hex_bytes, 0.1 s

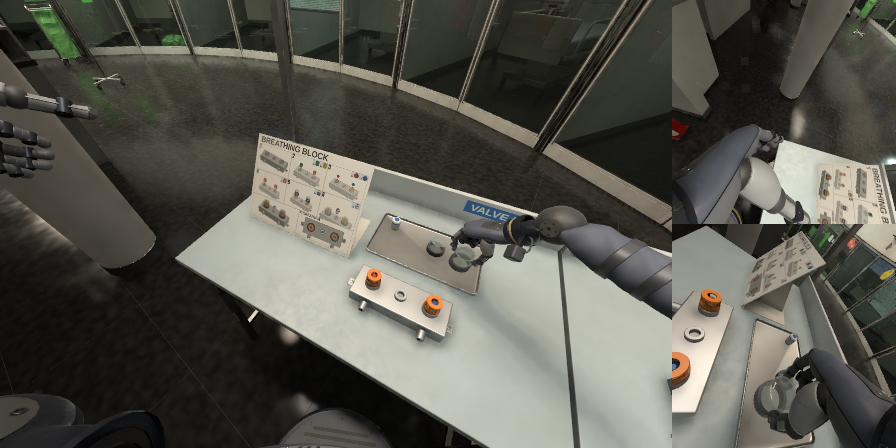R 342 530 385, 0 100 0, -60 0 80, 29, tips 14 17 124, 15 76 125, 6 45 62, -10 42 56, -22 41 51. L -364 152 311, 35 65 67, 90 -43 -6, 96, tips 15 12 123, 21 -106 124, 4 -106 125, -13 -107 122, -28 -104 102. Base. Camera 660, 0 73 68, 100 0 0

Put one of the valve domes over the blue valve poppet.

8547F97E97FC7FD70ADB0800800800800800800800800800800800800800800800800800800800800800000800800800800800800800800800800800800800800800800800800
